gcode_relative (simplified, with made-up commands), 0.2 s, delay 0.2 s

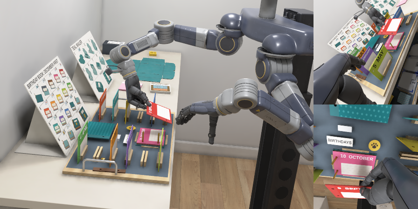R 449 -77 139, -65 67 -36, 18 -33 -93, 0, tips 14 41 123, 17 52 125, 7 45 63, -10 42 56, -22 42 51. L 374 328 206, 14 -21 -97, -54 80 -26, 96, tips 15 12 123, 21 -106 124, 4 -106 125, -13 -107 122, -28 -104 102. Base. Camera 835 1600 763, -23 -91 -34, -97 22 7

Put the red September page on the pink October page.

T1 G91 G1 X6.5 Y5.2 Z-16.6 A0.8 B6.1 C-1.2 S0.1
